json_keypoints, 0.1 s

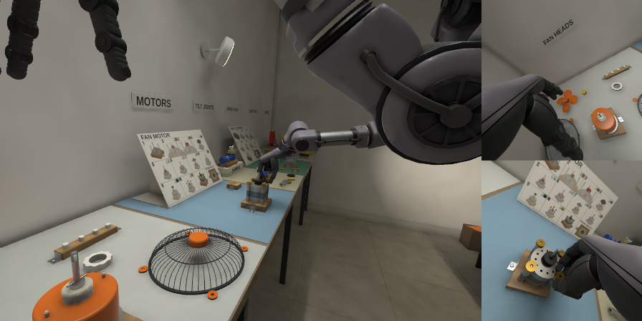R 433 -551 107, 0 0 -100, 90 -43 0, 13, tips 15 33 124, 22 61 124, 5 61 125, -11 40 65, -27 38 59. L 602 157 394, 0 0 -100, -100 0 0, 96, tips 15 12 123, 26 -105 124, 5 -106 125, -16 -106 122, -40 -102 103. Base. Camera 406 342 360, 15 -97 -20, -99 -16 5
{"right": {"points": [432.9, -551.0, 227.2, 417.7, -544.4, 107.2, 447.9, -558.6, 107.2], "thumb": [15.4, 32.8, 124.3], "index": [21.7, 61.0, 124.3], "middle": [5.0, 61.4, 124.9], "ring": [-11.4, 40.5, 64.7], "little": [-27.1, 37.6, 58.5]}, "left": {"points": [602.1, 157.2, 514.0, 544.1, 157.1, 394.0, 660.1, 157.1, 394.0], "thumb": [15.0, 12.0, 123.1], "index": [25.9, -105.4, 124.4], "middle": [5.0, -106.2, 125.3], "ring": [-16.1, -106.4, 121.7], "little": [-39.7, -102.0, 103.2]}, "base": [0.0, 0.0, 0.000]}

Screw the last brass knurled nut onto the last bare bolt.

{"right": {"points": [434.5, -551.6, 227.0, 428.4, -544.0, 107.0, 441.1, -559.4, 107.0], "thumb": [16.1, 45.3, 119.6], "index": [21.7, 56.6, 122.9], "middle": [5.0, 55.9, 122.4], "ring": [-11.4, 40.4, 61.9], "little": [-27.0, 37.6, 56.2]}, "left": {"points": [602.5, 157.2, 514.2, 544.4, 157.2, 394.2, 660.4, 157.2, 394.2]}, "base": [0.0, -0.2, 0.000]}
